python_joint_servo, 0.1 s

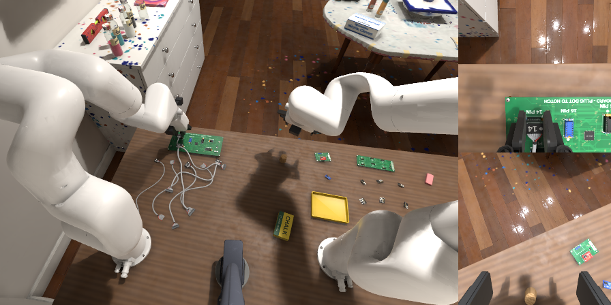R joints 59 -15 -36 147 -57 39 95, 470 -223 160, 44 -24 -87, -49 -87 0, 89. L joints 17 10 -6 145 -2 12 8, 506 245 52, 24 -2 -97, -10 -100 0, 19. Camera -89 4 796, 56 3 -83, 6 -100 0
right.servo_j([1.023, -0.261, -0.631, 2.570, -0.989, 0.678, 1.655])
right.gripper.move(0.089)
left.servo_j([0.291, 0.171, -0.099, 2.522, -0.035, 0.202, 0.134])
left.gripper.move(0.019)

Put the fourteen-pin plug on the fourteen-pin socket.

left.servo_j([0.290, 0.171, -0.099, 2.527, -0.035, 0.197, 0.131])
left.gripper.move(0.000)
